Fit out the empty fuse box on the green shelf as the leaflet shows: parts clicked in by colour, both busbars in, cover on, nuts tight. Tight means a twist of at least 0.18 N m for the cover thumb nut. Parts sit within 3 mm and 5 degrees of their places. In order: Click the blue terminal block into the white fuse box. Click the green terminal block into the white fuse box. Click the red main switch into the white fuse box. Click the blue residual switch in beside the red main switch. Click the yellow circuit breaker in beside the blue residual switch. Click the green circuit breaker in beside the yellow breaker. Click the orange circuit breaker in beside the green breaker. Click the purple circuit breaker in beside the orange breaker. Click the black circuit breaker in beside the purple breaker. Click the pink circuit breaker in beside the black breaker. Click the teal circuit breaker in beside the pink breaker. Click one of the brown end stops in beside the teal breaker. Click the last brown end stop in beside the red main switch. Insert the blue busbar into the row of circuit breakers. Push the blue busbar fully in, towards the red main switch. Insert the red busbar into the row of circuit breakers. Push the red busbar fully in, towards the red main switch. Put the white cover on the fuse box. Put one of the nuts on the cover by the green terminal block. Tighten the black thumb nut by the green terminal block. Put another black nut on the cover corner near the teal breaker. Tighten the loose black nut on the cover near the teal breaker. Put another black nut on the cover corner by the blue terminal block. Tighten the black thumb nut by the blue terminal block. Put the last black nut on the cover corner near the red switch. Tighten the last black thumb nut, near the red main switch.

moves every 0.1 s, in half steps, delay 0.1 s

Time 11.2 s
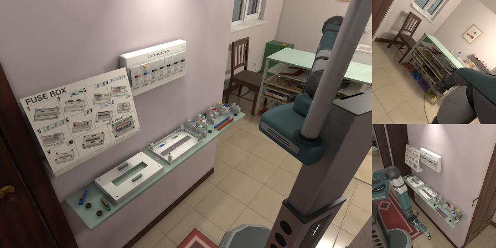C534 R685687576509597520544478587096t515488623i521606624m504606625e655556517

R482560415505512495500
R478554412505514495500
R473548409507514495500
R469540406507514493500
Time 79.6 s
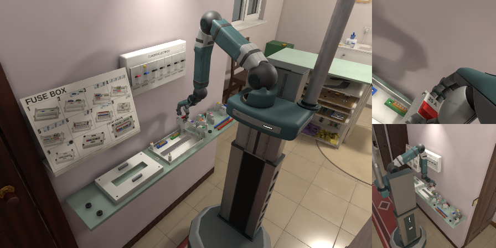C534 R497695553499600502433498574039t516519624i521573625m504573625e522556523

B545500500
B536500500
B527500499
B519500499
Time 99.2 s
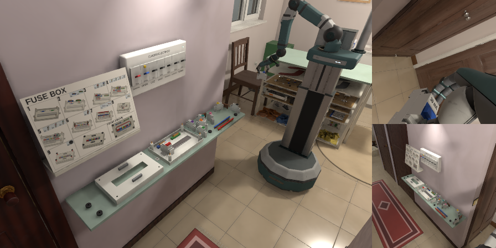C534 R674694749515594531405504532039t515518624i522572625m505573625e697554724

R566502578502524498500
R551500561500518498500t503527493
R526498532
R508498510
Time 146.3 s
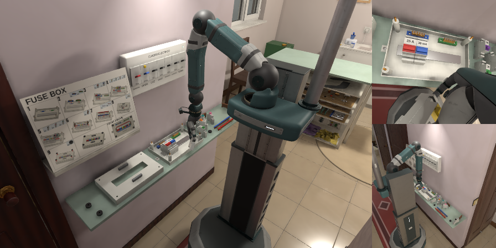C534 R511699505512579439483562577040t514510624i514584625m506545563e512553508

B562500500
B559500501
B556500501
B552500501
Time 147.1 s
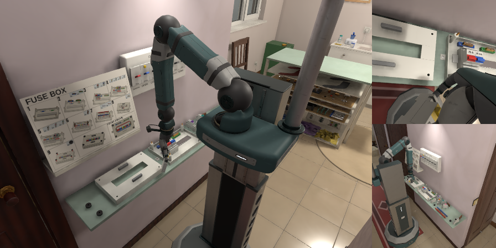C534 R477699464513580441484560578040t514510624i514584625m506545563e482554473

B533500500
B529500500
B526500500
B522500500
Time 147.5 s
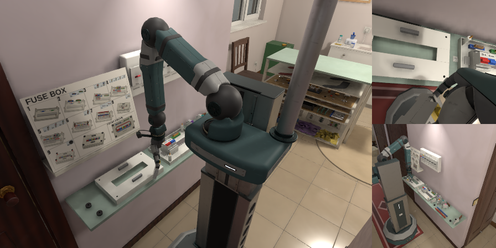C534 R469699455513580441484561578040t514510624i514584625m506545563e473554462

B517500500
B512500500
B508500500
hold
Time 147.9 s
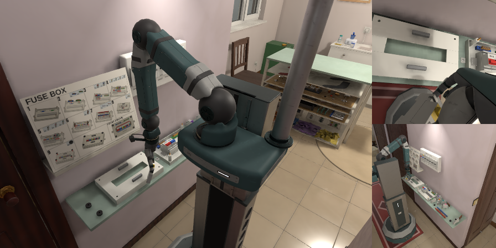C534 R464700449513579441484561578040t514510624i514584625m506545563e468554456

B501500494
B500500480
B500500463
B500500448
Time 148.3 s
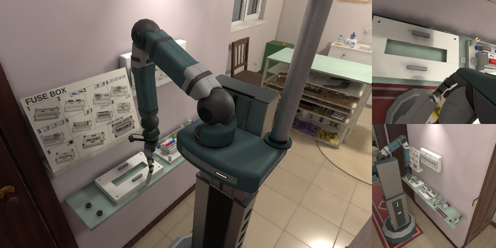C534 R464700450512579440486561578040t514510624i514584625m506545563e468554457

R500502502 B500500438
B500500431
B500500429
B500500431
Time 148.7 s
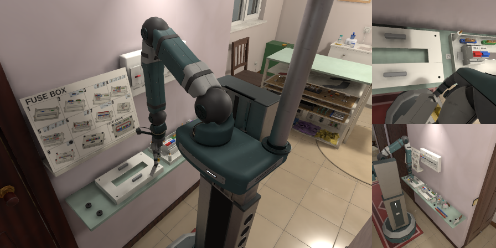C534 R470700462501579439499561579040t514510624i514584625m506545563e476554468

B500500437
B500500447
B500500461
B500500478
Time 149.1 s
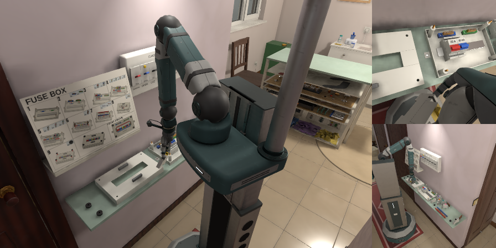C534 R479700473490579440514561578040t514510624i514584625m506545563e486554478

hold
R498502498
hold
R500502500
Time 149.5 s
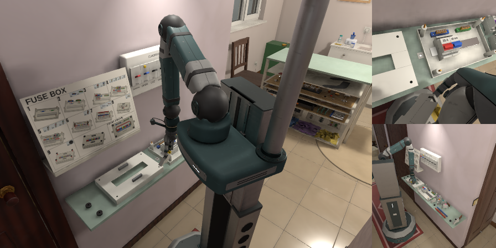C534 R481700475488579441517561578040t514510624i514584625m506545563e488554480

hold
hold
hold
R509502518496518499500
R517502538494536497500
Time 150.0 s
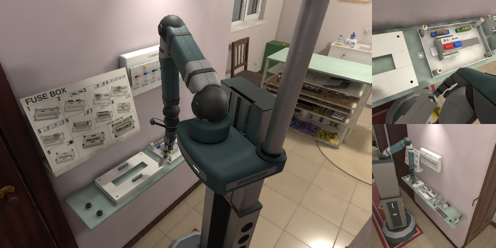C534 R481700475488579440517561578040t514510624i514584625m506545563e488554480

R524502554493550495500
R525502560491558494500
R527502562489560492500
R526500564489560492500
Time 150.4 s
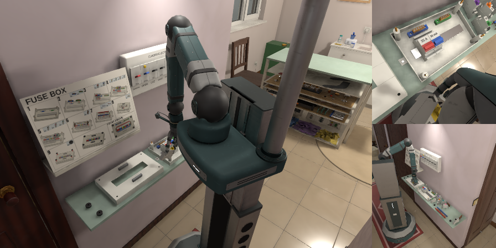C534 R485700485470577443543564564040t514510624i514584625m506545563e495555484

R526500566491560492500
R524502566492558490500
R524502566490558490500
R526502568490558488500
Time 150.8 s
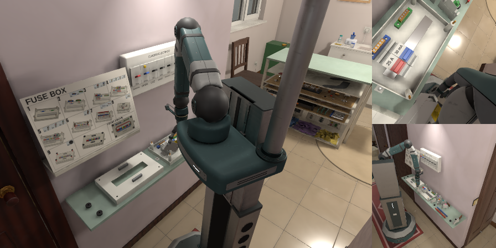C534 R490699499453576455569564534040t514510624i514584625m506545563e503557487

R525502570488558488500
R525504570489558486500
R525506570489558484500
R526510568489556484500
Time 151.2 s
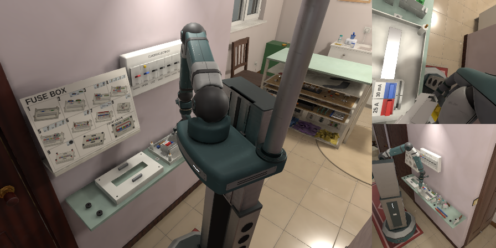C534 R496700515444577471582558495040t514510624i514584625m506545563e508563491

R521520559485554481500
R511532547480552478500
R499546526478544477500
R491556506478534477500
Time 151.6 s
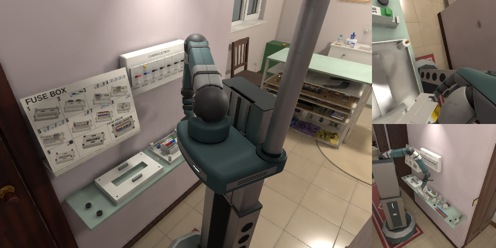C534 R501703528446583484579543456040t514509624i514584625m506545563e511575495

R489552496481524482500
R489542494485516485500
R494524497
R498510500498502498500
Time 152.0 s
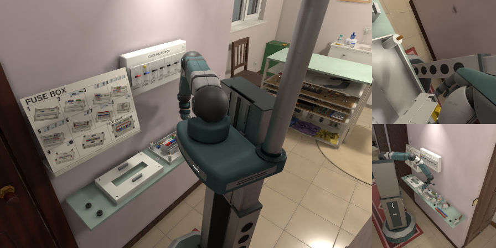C534 R499714528455587481573524436040t514509624i514584625m506545563e508593497

hold
hold
hold
hold
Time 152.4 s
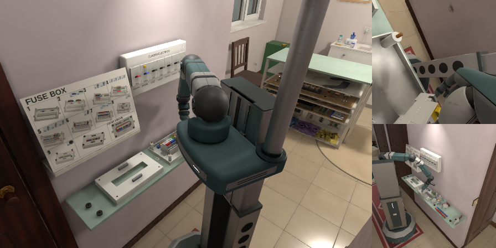C534 R499715528456588481573523435040t514509624i514584625m506545563e508594497

R502504502
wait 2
R500502500
hold
R498502502
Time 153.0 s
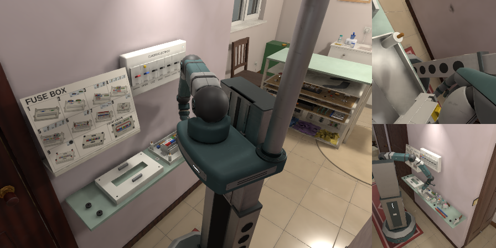C534 R499715528456588481573523435040t514509624i514584625m506545563e508595497

R485506505500500498500
R471510511503500496500
R464514516503500496500
R468512516503500496500
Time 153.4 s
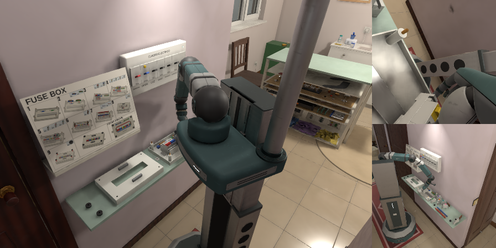C534 R495716530457589482573522436040t514509624i514584625m506545563e506597497

R478512510
R489510506502500500500
R496510501502500500500
R496512497
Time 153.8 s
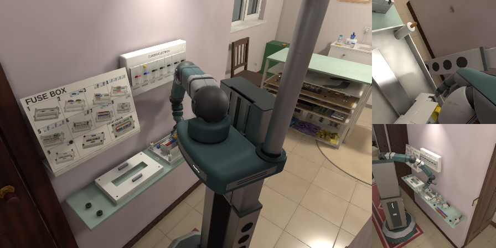C534 R491718532459590483574522436040t514509624i514584625m506545563e502601496

R497514495
R498514498t500525497
R500516498
R500516498
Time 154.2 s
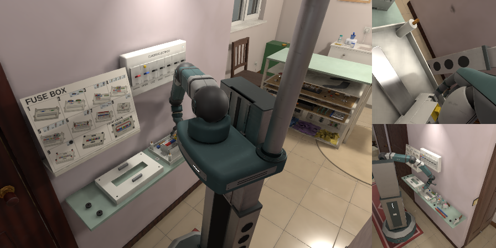C534 R490721531459590483574522436040t514509624i515584626m506545563e502603495

R500512498500500500500
hold
hold
R500514498
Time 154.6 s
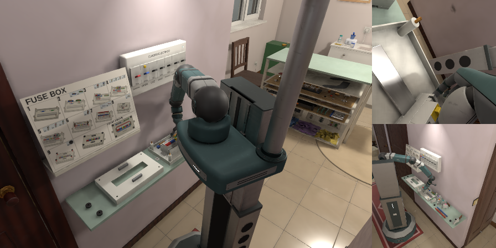C534 R490722531459590483574522436040t514509624i515583626m506545563e502605495

R500524498
R498528498t502526497
R496530497
R496530497
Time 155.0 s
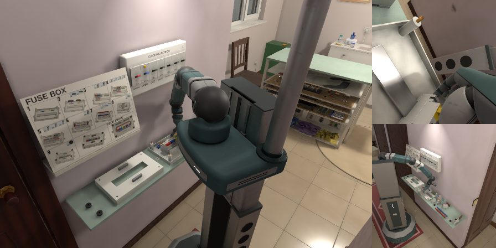C534 R491723532459590484574522436040t512509624i513583625m506545563e502607495

hold
hold
R498516498
R498508498
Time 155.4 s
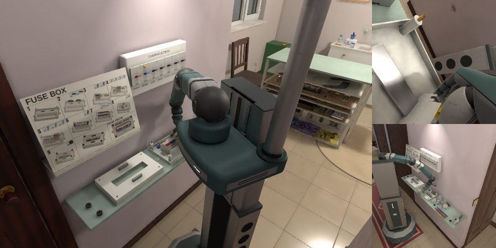C534 R490724532459590483574521436040t512509624i513583625m506545563e502609495

R498504498
R500500498
R502500500
R504500501
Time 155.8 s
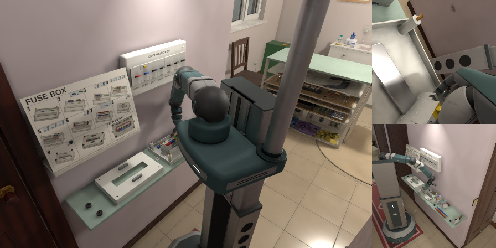C534 R490723531459590483574521436039t516510625i516584625m506545563e502607495

hold
R506498501
hold
hold
Rt498523496
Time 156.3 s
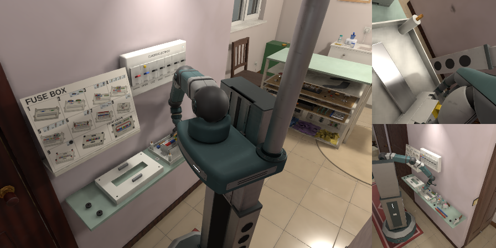C534 R489723531460590483574521436038t517512625i516585626m506545563e501606495

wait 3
R506498499
R506496499
Rt496522496
R508496502t499523496
hold
hold
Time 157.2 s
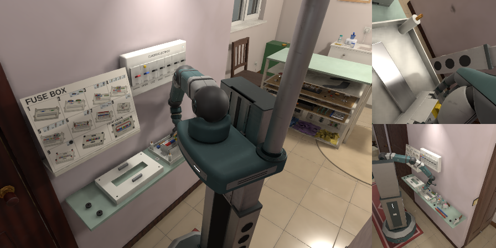C534 R489723531460590483574521436038t518512625i517586626m506545563e501606495

R508500502t499512499i500485499
R510502502t499500500i500499500
Rt500497500i500502500
R510500500502500502500t499496500i499503500
R517484495507494507500t498489500i499507500m500499503
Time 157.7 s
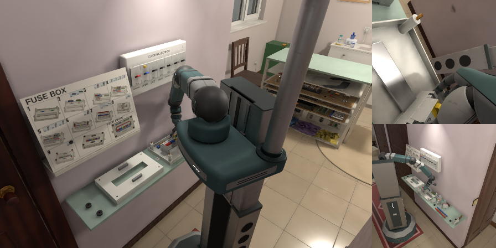C534 R489723531459590483574521437041t519510625i517588625m506545563e501606495

R527470489513486515500t497489499i499506500m500499506
R530466483522474523500t496491499i499502500m500500506
R528474481526466525500t497497500i499499500m500500506
R517486487519476516500t499501500m500500506
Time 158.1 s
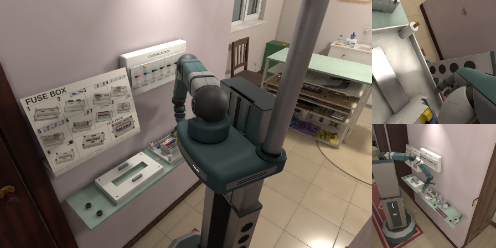C534 R493718529452587487578535447055t516499624i516594626m506544568e505591496

Rt500503500
hold
hold
hold
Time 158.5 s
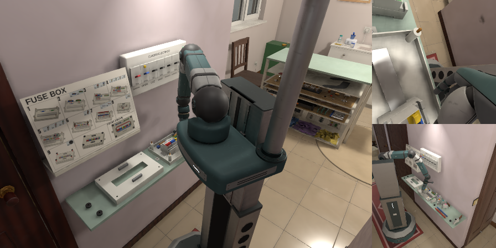C534 R495715528447584489580545459053t515500624i515593626m506544574e507583496

hold
R508496491513482509500t500506500i500490500
R517490485527462517500
R520486481531452518500t500506500i500496500
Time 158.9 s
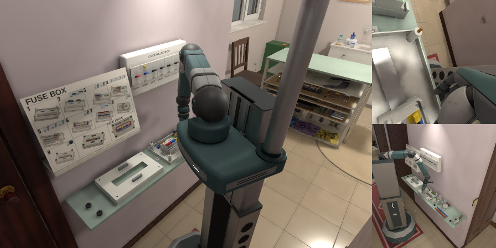C534 R496715527446583489580548464050t515502624i515591626m506544574e507581496

R516486483530450514500t500505500i500497500
R509490485529450510500t500501500i499500500
R504494489527448507500t500506500i500493499m500500499
R500494488526446505500t500503500i500499500m500500501
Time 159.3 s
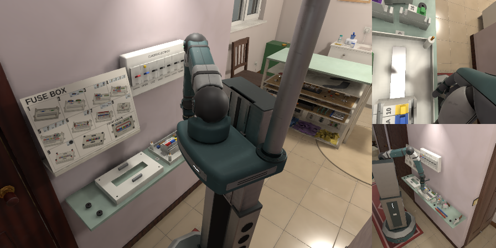C534 R499712523441580486580560506041t515508624i515584626m506544574e511571494

R496496487524446501500t501510500i501492500m500500499
R494496489525446499500t500499500i500502500m500500501
R492498488525446497500t500498500
R492496488525446495500
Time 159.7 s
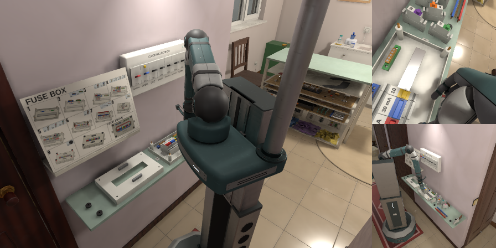C534 R499711520447582479568556547032t515515624i516578626m506544574e511568493

R492496488524448492500
R492496488524448490500
R492496486525448488500
R492496486525448487500
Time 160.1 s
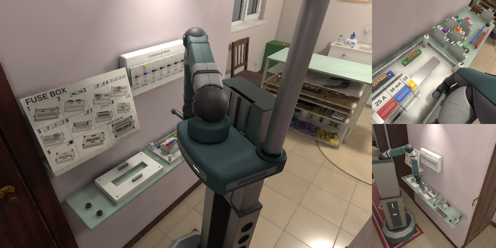C534 R498710518461589476545542579037t515511624i515582625m506544574e510566492

R490498486525448485500
R491498484526450483500
R491498484526450483500
R489498484526450481500
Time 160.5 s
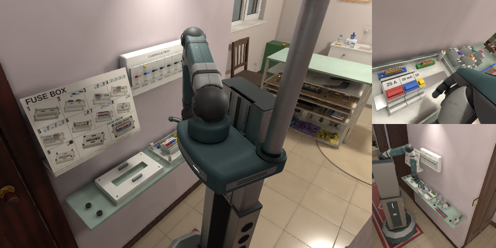C534 R497709515480596482515522597037t515511624i515583625m506544574e508566492

R489498484527452479500
R491498484526456481500
R492500486524462482500
R496502491514478489500
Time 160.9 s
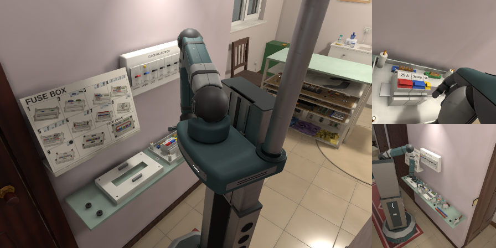C534 R496708513499600497482503598037t515511624i515583625m506544574e504568492

R499502496505492495500
hold
hold
hold
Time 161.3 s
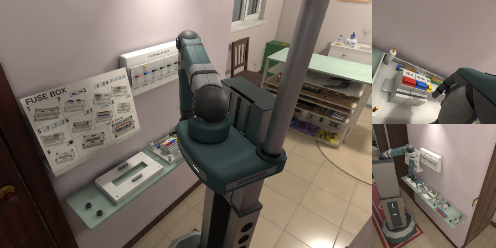C534 R496707512505600504472498596037t515511624i515583625m506544574e503569492

hold
R498502500
hold
R498502500500500500500
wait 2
B500500501
B500500509
B500500523
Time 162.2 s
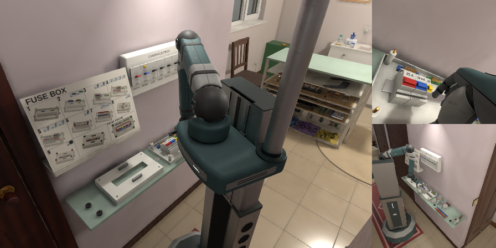C534 R495707512504600504471498596037t515511624i515583625m506544574e503569492

B500500540
B500500555
R498502500 B500500565
B500500570
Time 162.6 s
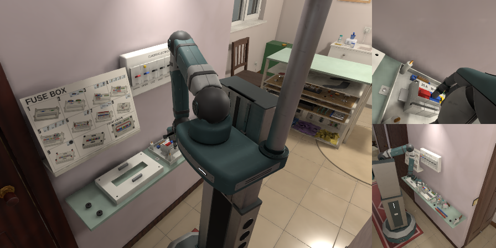C534 R484707506504600504459498591037t515511624i515583625m506544574e496569488

B500500571
B500500567
B500500557
B500500545
